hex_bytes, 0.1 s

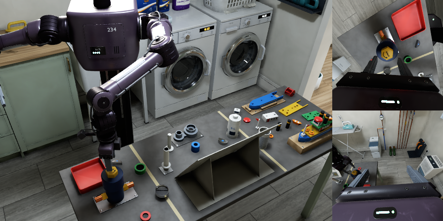R -587 630 801, 44 52 -73, -86 0 -51, 110. L -201 889 809, 0 100 0, 2 0 100, 58. Base. Camera 1107, 1 62 78, 100 -1 0

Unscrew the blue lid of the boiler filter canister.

7FE8058018008008000007FF7FB8378008008007A2800800800
